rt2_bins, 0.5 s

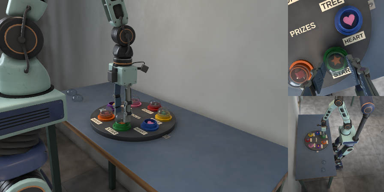R 323 -72 75, 0 1 -100, -12 -99 -1, 52. Base. Camera -154 -673 412, 66 68 -33, 73 -69 4

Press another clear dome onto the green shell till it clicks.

0 129 127 123 127 129 128 177 128 128 128
